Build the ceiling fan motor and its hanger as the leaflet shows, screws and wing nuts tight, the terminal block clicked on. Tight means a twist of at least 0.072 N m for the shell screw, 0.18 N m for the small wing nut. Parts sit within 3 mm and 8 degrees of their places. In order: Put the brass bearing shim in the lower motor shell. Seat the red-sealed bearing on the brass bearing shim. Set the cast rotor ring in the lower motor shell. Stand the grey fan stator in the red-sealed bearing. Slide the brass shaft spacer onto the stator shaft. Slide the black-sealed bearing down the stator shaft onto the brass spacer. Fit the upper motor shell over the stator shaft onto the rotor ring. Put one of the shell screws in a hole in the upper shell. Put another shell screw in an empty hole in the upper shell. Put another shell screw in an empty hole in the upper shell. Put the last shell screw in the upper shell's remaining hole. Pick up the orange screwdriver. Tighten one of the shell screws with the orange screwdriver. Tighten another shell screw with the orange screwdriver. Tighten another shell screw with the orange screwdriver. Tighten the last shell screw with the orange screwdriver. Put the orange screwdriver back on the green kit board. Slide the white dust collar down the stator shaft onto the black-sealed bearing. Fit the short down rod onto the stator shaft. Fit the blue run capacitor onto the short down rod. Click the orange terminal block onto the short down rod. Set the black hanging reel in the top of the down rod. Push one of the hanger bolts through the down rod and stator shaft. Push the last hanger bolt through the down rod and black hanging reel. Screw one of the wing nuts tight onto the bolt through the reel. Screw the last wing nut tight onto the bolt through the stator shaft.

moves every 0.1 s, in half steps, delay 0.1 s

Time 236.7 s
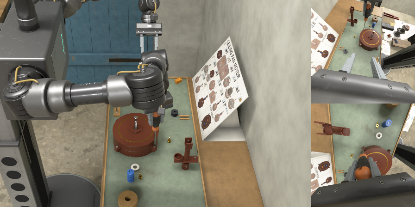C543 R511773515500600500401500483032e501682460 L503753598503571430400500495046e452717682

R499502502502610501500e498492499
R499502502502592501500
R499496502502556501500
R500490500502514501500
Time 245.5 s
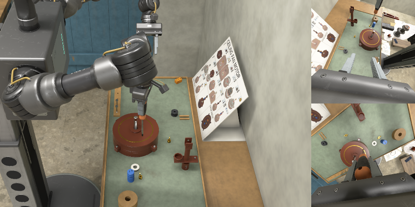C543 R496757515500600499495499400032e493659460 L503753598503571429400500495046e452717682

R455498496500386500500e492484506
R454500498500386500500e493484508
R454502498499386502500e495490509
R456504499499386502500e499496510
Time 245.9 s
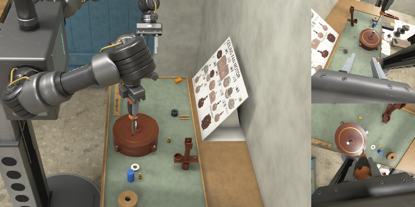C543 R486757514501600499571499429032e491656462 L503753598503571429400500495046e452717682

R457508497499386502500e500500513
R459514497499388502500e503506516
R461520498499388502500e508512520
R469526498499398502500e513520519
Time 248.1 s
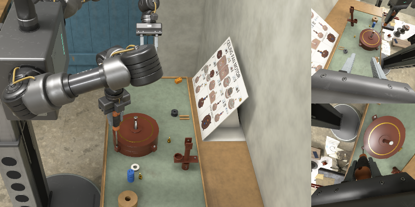C543 R472773514501600499587500550032e498670471 L503753598503571430400500495046e452717682

R502504501500600500500
R502504501500614500500e499496502
R500504500500620500500
R498504499501624498500e500496500
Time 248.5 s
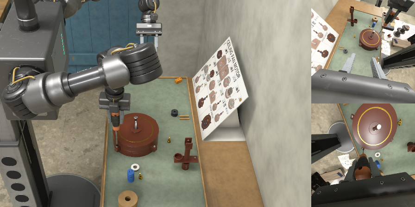C543 R473773514499600498596500473032e498668471 L503753598503571429400500495046e452717682

R498504499501622498500
R500504500502624501500e499500497
R500504500502622501500
R499504502502622501500e498498499
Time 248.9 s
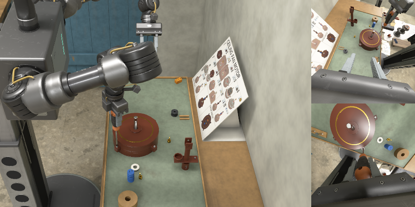C543 R473773514499600499539500408032e497667471 L503753598503571429400500495046e452717682

R499504502502622501500
R499504502502624501500
R499504502502622501500e500498500
R499504502502624501500
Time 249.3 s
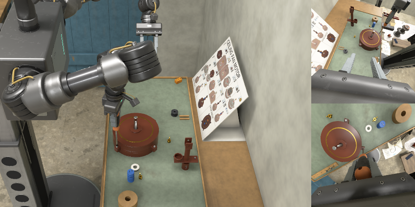C543 R473773514500600500454500411032e497666471 L503753598503571430400500495046e452717682

R499504502502624501500e499496502
R499504502502620501500
R499504502502610501500
R499504502502592501500e497496501
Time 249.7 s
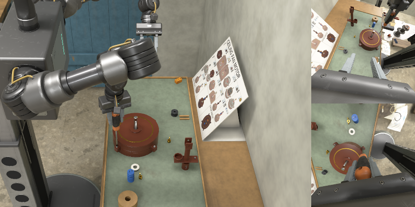C543 R473773514500600500403500477032e496665472 L503753598503571429400500495046e452717682

R499498502502558501500
R499490502502516501500
R499490502502466501500
R500494500502426501500
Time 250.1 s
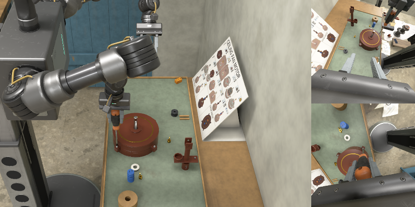C543 R473772514500600501400500491032e495663472 L503753598503571429400500495046e452717682

R499498497500400500500e504506493
R500500500500386500500
R499500502500380500500e503504499
R500500500500380500500
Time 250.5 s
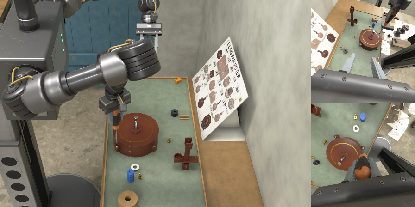C543 R473772514499600501437500423032e496665471 L503753598503571430400500495046e452717682

R500500500500378500500e503502499
R500500500500378500500
R498500499500380500500
R498500499502380501500e503504499
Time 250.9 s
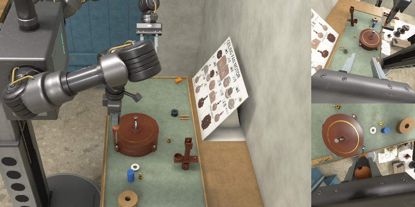C543 R473772514499600499521500402032e497666471 L503753598503571430400500495046e452717682

R500498500502378501500
R500498500500380500500
R500500500500380500500e501504503
R501500498500380500500
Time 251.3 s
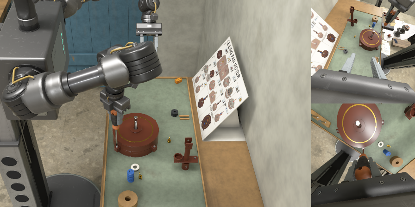C543 R473772514499600499589500455032e497667471 L503753598503571430400500495046e452717682

R501500498500380500500
R500500500500376500500e502504501
R500500500500378500500
R498498499500378500500
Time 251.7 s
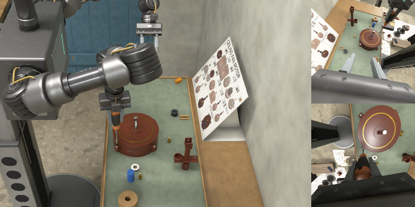C543 R473772514501600499591500541032e497668471 L503753598503571430400500495046e452717682

R498498499500378500500e504506493
R500500500500382500500
R500500500500390500500e501504496
R501500498500406500500
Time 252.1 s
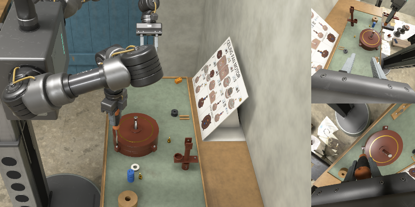C543 R473772514501600500528500596032e498670470 L503753598503571430400500495046e452717682

R501500498500444500500
R500500500500480500500
hold
hold
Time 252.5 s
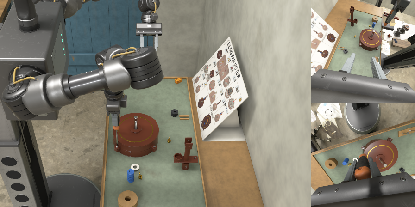C543 R473772514502600500503500600032e498670470 L503753598503571430400500495046e452717682

R498506499
R498510499500506500500
R500508500500538500500
R500510500499574502500e500500506
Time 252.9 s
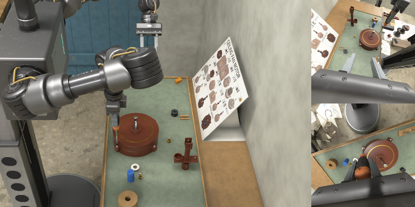C543 R473772514502600500514500599032e498671470 L503753598503571429400500495046e452717682

R501510498499602502500e500498506
R499510497502616501500e501500504
R498510499502622501500e501502503
R498510499501622503500e499504504
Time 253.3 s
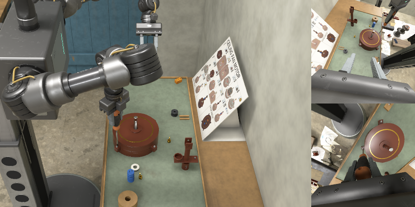C543 R473772514502600499580499560032e498669471 L503753598503571429400500495046e452717682

R498510499501624503500
R497510501501624503500
R497510501501624503500
R497510501502624501500e503504499
